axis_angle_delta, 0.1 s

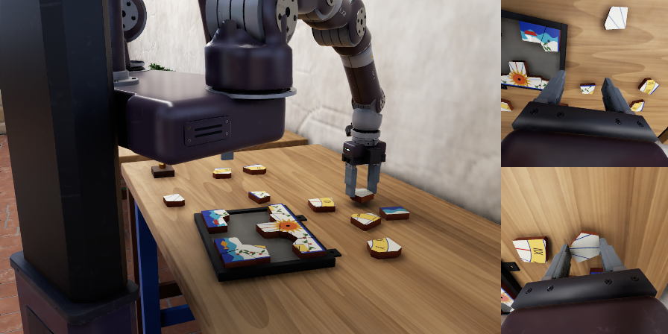R 567 -73 37, 0 0 -100, 93 -38 0, 54. L 296 138 146, -1 0 -100, 49 87 0, 69. Base. Camera -417 -674 431, 67 68 -29, 71 -70 1

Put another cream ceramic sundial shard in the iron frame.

right position: -1.0 0.0 1.7; rotation: 0.00 0.01 1.00 8.0; gripper: 4.1
left position: 0.0 0.0 0.0; rotation: 0.49 -0.87 0.09 0.1
base: 0.0 0.0 0.0
